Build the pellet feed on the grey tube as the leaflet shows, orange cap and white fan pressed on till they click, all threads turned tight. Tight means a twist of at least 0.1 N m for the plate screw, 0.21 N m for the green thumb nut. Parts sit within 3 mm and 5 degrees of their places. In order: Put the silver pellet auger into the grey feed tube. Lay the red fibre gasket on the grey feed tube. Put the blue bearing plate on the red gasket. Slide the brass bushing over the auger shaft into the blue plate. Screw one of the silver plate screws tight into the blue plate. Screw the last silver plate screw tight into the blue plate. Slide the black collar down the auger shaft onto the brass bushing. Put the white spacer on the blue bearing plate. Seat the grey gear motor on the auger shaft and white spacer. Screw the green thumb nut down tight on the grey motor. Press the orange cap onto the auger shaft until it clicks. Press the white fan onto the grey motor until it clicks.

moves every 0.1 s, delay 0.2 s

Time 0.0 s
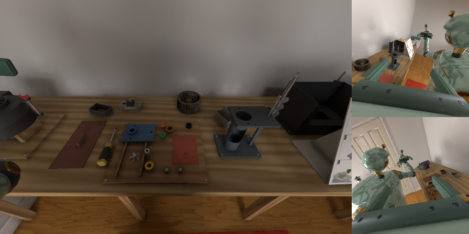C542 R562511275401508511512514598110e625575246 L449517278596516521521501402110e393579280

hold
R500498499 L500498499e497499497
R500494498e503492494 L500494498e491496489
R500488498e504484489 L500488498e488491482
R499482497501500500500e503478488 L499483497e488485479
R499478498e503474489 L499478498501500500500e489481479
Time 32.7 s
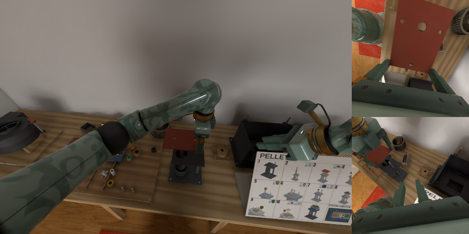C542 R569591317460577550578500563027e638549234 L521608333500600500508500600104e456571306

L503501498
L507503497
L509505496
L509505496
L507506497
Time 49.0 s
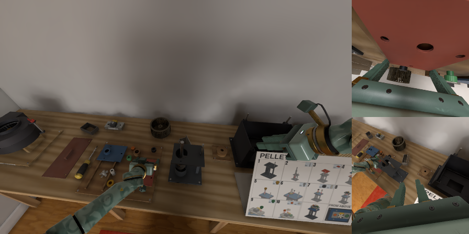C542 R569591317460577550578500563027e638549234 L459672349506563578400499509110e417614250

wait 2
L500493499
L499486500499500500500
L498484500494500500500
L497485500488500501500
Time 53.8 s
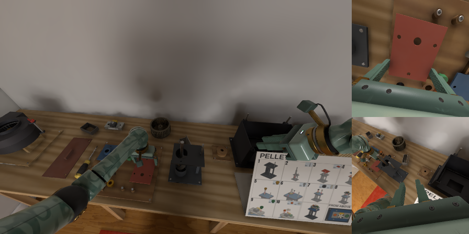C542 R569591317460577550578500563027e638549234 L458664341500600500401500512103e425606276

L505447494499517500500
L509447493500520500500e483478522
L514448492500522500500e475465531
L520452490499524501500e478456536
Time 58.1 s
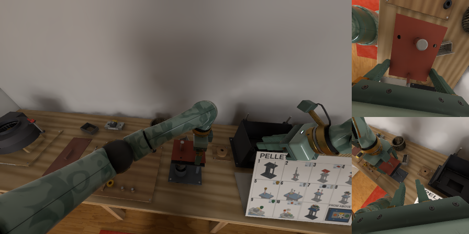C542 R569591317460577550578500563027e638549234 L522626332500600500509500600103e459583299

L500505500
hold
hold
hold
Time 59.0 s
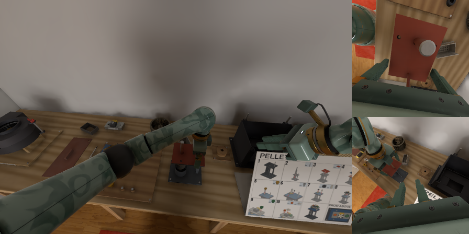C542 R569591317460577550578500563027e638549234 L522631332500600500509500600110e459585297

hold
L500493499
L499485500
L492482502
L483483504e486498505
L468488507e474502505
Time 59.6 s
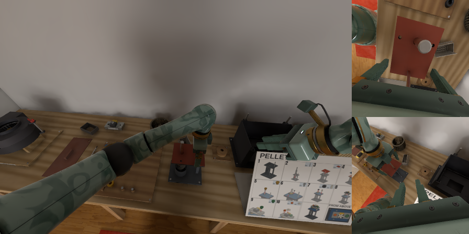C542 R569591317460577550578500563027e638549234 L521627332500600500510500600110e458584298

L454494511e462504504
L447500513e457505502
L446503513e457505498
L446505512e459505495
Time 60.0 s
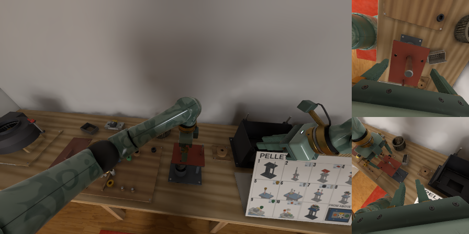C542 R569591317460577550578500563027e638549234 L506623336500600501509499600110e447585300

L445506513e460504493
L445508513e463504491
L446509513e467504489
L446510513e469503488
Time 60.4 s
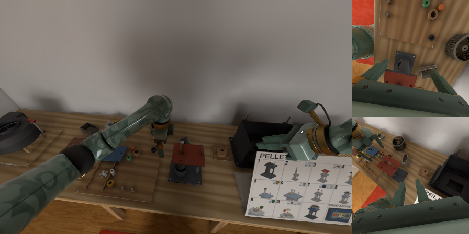C542 R569591317460577550578500563027e638549234 L482626341500600500509500600110e429587298

L447510513e472502488
L447511513e475502488
L447513513e477501488
L447514513e480501489
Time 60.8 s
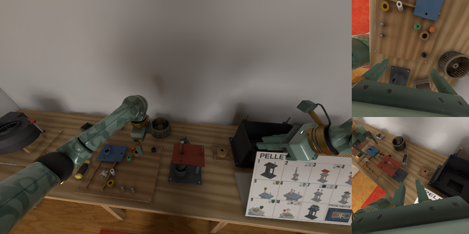C542 R569591317460577550578500563027e638549234 L459630347500600500509500600110e415588293

L448515513
L449518512
L450521512500500500500
L452526511
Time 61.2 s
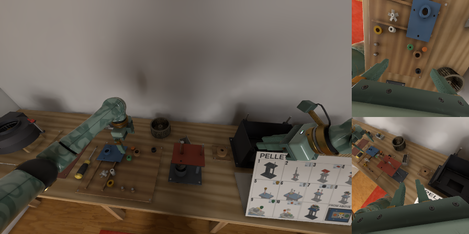C542 R569591317460577550578500563027e638549234 L437636352500600500510500600110e406589288

L456531511
L465536509
L476537507
L487531504
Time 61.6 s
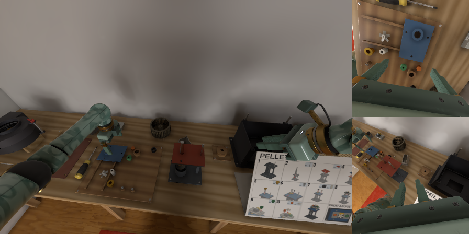C542 R569591317460577550578500563027e638549234 L417649357501600499510501600110e403588286

L495520502
L500510500
hold
hold
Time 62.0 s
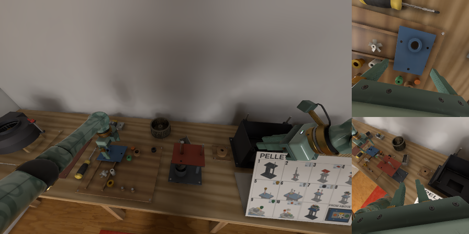C542 R569591317460577550578500563027e638549234 L411660358500600500510500600110e407589287

hold
hold
L501504500
L501509500
L501515500
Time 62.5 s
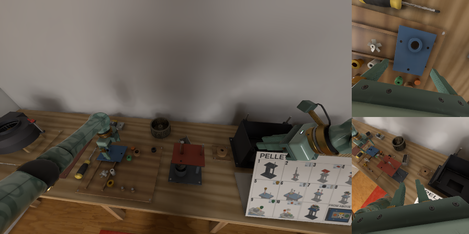C542 R569591317460577550578500563027e638549234 L411661358500600500510500600110e407590287

L500519500
L500518500
L500513500
L500508500
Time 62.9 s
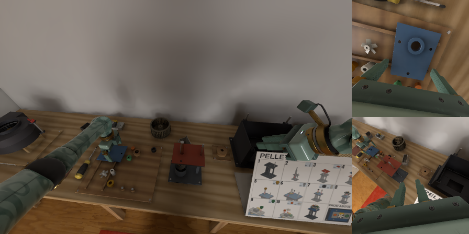C542 R569591317460577550578500563027e638549234 L412668358500600500510500600110e411590289

L499506499
hold
hold
hold
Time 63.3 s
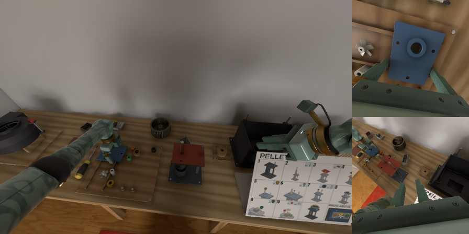C542 R569591317460577550578500563027e638549234 L411672358500600500510500600110e414590291

L500500500500500500487
hold
hold
hold
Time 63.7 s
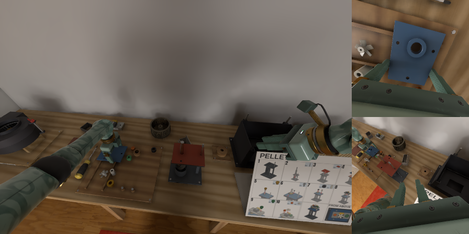C542 R569591317460577550578500563027e638549234 L411672358500600500510500600103e414590291

L501499500500500500492
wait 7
L500492500
L500483499
L501468499
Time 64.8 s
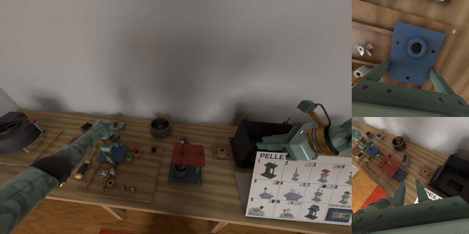C542 R569591317460577550578500563027e638549234 L412672358500600500510500600104e414590291

L504455498
L510448497
L516447496
L524449494
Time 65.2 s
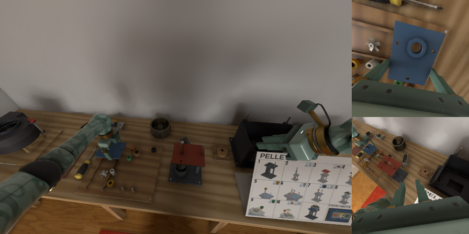C542 R569591317460577550578500563027e638549233 L413660357500600500509500600104e407590287

L529452493
L534456491
L538459490
L542463489
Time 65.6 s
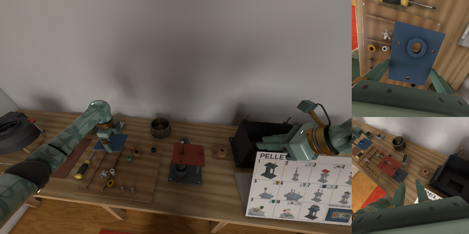C542 R569591317460577550578500563027e638549234 L422639355500600500509500600104e402588285

L544466489
L547469489
L548472488
L549474488
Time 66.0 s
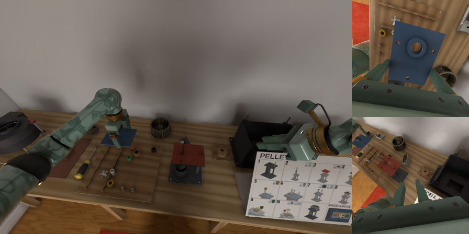C542 R569591317460577550578500563027e638549234 L439624351500600500509500600104e404584290

L550476487e522487519
L551478487e526488519
L552480487
L552482487
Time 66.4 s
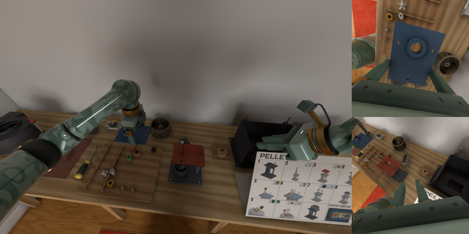C542 R569591317460577550578500563027e638549234 L460614346500600500509500600104e410579297

L552483487501500501500
L552486487e537489513
L552488487e541492510
L553490486
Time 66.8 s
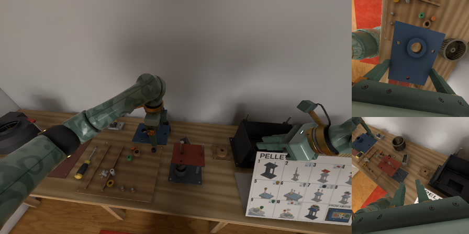C542 R569591317460577550578500563027e638549234 L483607341500600500509500600104e423572305

L552492487
L550497487
L544502488e541502495
L530507492e529507493
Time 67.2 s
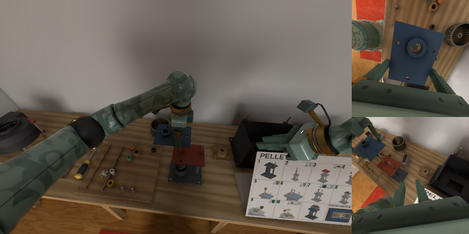C542 R569591317460577550578500563027e638549234 L505604336500600500509500600104e441568309

L515509496
L504506499
hold
hold
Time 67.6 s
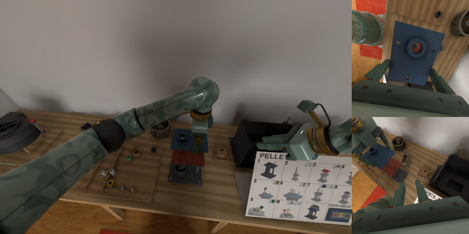C542 R569591317460577550578500563027e637549234 L519607332500600500509500600104e454570307

hold
hold
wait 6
L499502499
L499505499
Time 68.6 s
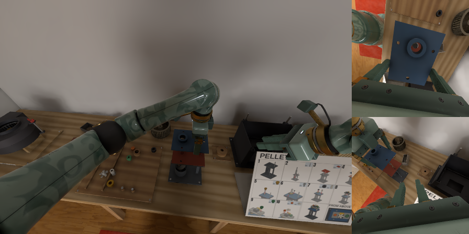C542 R569591317460577550578500563027e638549234 L519607332500600500509500600104e454571306

L499506499
L499506499
L500505499
L500504500
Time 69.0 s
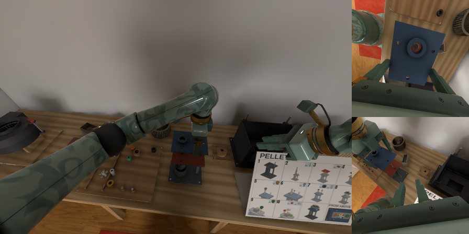C542 R569591317460577550578500563027e638549233 L519610332500600500509500600104e454573306

hold
hold
hold
L499504499
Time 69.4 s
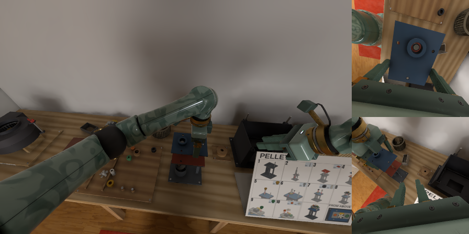C542 R569591317460577550578500563027e638549234 L519612332500600500509500600104e454574305

L499511499
L500520499
L500526499
L500528499
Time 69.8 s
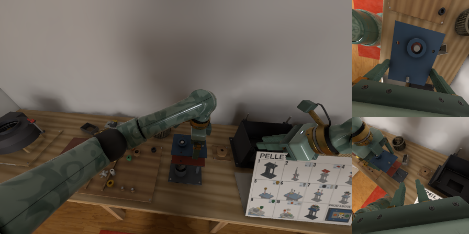C542 R569591317460577550578500563027e638549234 L519616332500600500509500600104e454576304

L500525499
L500518499
L500511499
L500504499
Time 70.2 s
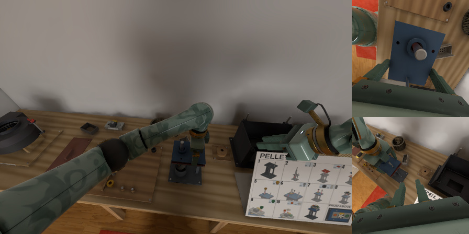C542 R569591317460577550578500563027e638549234 L519628332500600500509500600104e455582300

hold
hold
L500500500500500500510
hold
hold
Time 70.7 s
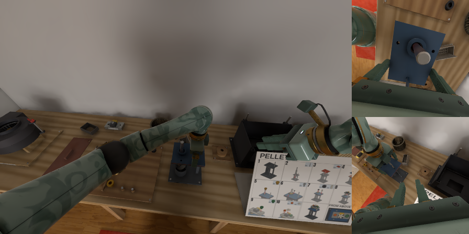C542 R569591317460577550578500563027e638549234 L519630332500600500509500600104e455584299

hold
L499500499
hold
hold
hold
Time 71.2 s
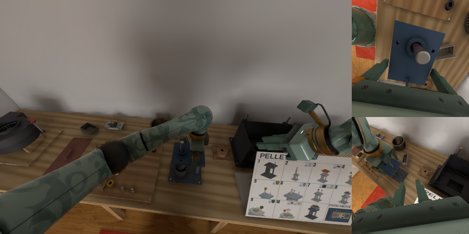C542 R569591317460577550578500563027e638549234 L519630332500600500509500600110e455584299

L500493500
L498486500
L491480500501504502500
L482479500501510504500e488493507
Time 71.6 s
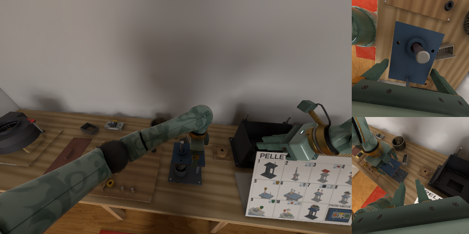C542 R569591317460577550578500563027e638549234 L519629332500600500509500600110e455584300

L465485500501514506500e475496506
L451493498501517507500e462498506
L444499496502518508500e452496505
L442503494502517508500e449494502
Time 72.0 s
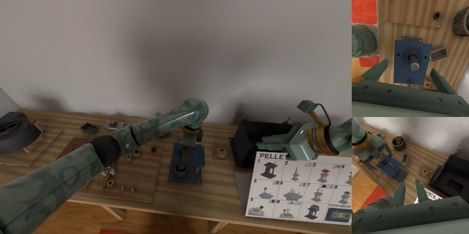C542 R569591317460577550578500563027e637549234 L508622332494600502525499597110e449581302

L442506493502517508500
L443508491503517507500
L445510490503517507500
L445512488504516507500e453512476
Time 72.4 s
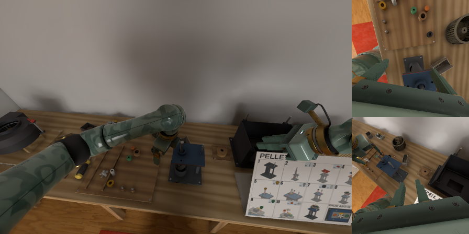C542 R569591317460577550578500563027e638549234 L484623330484598509549499587110e428580302

L446513487504516506500e454514469
L447514486504517506500e454512463
L448515485505516506500
L449517484506516505500
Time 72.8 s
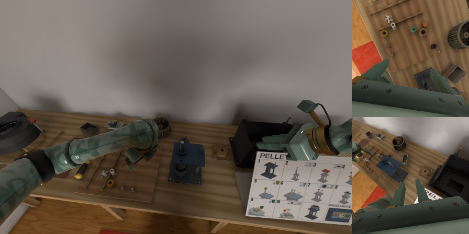C542 R569591317460577550578500563027e638549234 L461628324480596520568499573110e407585292

L451519484506516504500e454496452
L452521483506516504500
L455524483506517504500
L459527485507517504500
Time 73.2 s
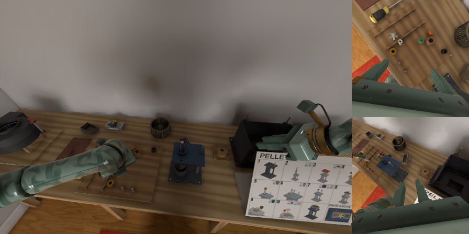C542 R569591317460577550578500563027e638549234 L440636317479592533584499554110e387585272

L466532489507516503500
L473534493506514502500
L484527498504509501500
L493519502503505500500
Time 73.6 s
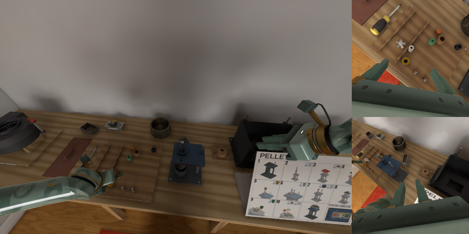C542 R569591317460577550578500563027e638549234 L423648312484587546595500532110e373575257

L499509503
hold
L500500500500500500500
hold
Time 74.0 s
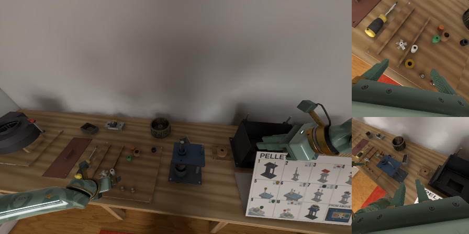C542 R569591317460577550578500563027e638549234 L420655312487585551597500525110e371574254

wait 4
L501499500
hold
hold
L500500500
hold
L500500500500500500460
L500500500500500500460
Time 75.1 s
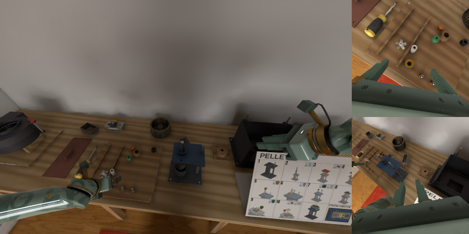C542 R569591317460577550578500563027e638549234 L420655312487585551597500525110e372574254

L500500500500500500460
L500499500500500500469
hold
hold
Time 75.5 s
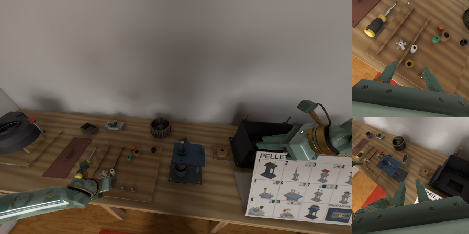C542 R569591317460577550578500563027e638549234 L420655312487585551597500525054e372574254

L499501500
L499504501
L499508503
L499514506
L498520509
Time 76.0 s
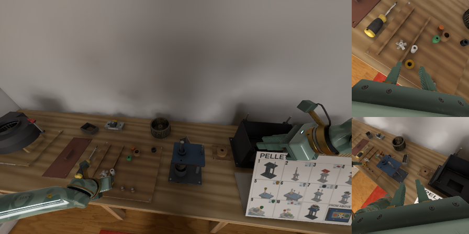C542 R569591317460577550578500563027e638549234 L420656313487585551597500525046e372574254

L499521508
L499519507
L499514505
L499509503
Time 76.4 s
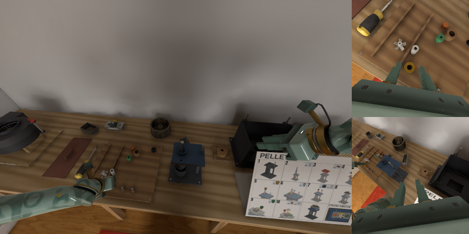C542 R569591317460577550578500563027e638549234 L419664316487585550597500525046e375579255

L499504501
hold
hold
L500500500500500500481
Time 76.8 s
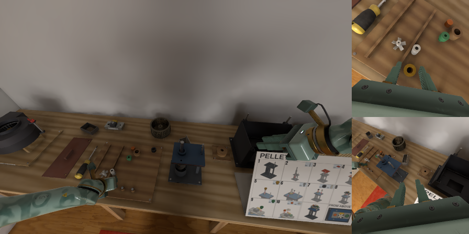C542 R569591317460577550578500563027e638549234 L419668318487585550597500525046e376582256

hold
hold
hold
hold
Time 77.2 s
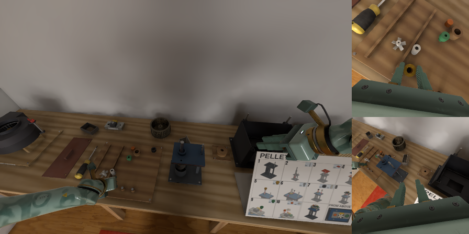C542 R569591317460577550578500563027e638549234 L419668318487585550597500525031e376582256

L500499500500500500495
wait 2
L500493500
L501485500
L504473501500503500500
L510462502500506500500
L519457504500508500500
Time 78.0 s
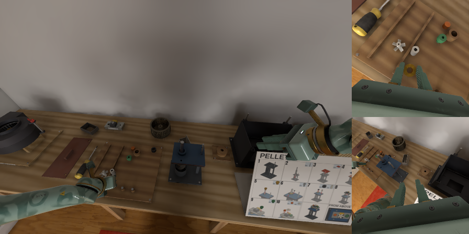C542 R569591317460577550578500563027e638549234 L419664318487585550597500525031e375580256

L528457506500509500500
L534460507500511500500
L538463508500511500500
L541465509500511500500
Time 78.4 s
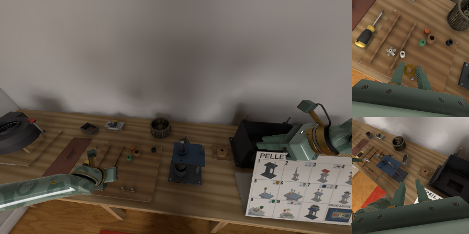C542 R569591317460577550578500563027e638549234 L429646320493585552599500513031e373574258

L542467509500511500500
L544468509500511500500
L545469509500511500500
L545471509500511500500
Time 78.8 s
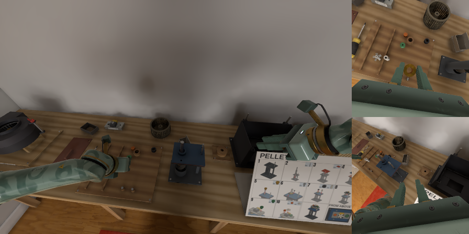C542 R569591317460577550578500563027e638549234 L446631324502585552600500496031e378577266

L546471509500512499500
L546472509500512499500
L546473509500511500500
L546473509501511500500
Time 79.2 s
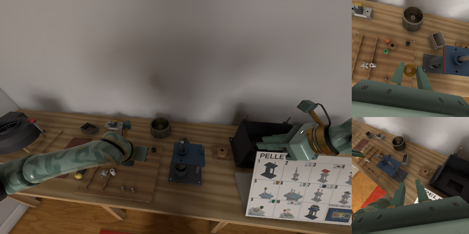C542 R569591317460577550578500563027e638549234 L466619328511586551598500479031e389582279

L547474508501511500500
L548475508500512499500
L548477508500512499500
L545481508500512500500
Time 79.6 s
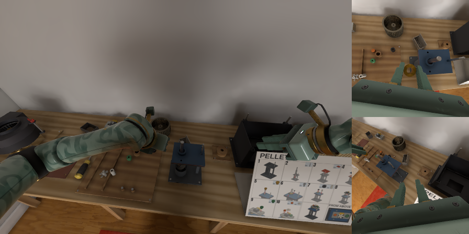C542 R569591317460577550578500563027e638549234 L486608332519586548593500463031e405581293

L539487507500511500500
L527496504500509499500
L514503502501507499500
L504504501
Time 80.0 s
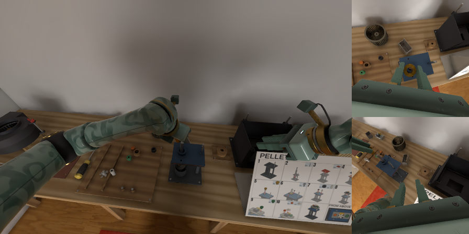C542 R569591317460577550578500563027e637549234 L504601335526586544586500448031e421578302

L501502500
hold
hold
hold
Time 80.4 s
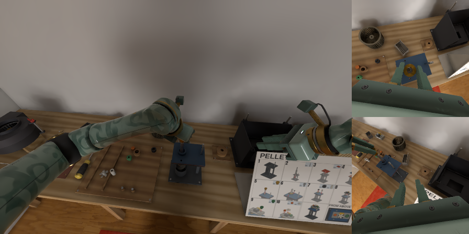C542 R569591317460577550578500563027e638549234 L507602336529585544583500444031e423579302

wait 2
L499504500
L499509500
L499513500
L499516499
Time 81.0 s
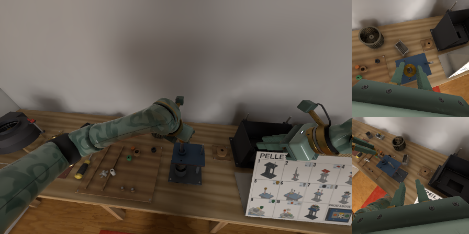C542 R569591317460577550578500563027e638549234 L507603336529585543583500444031e423579302

L500524499e499515490
L500530500e499518487
L500531500
L500529499
